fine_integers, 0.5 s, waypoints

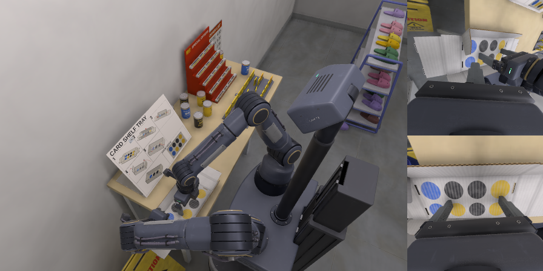R 324 153 840, 0 0 -100, 0 -100 0, 110. L 332 283 904, -3 -56 -83, -5 -83 56, 0. Base. Camera 36 517 1851, 31 -54 -79, -88 -48 -2
32382,15290,83987,31409,21,17,10972,33170,28346,90379,25478,-777,-214,0,0,0,0

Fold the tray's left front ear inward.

32390,15015,82953,31228,-156,-11,11000,24123,32353,89095,25456,-783,-259,0,16,-2,-4
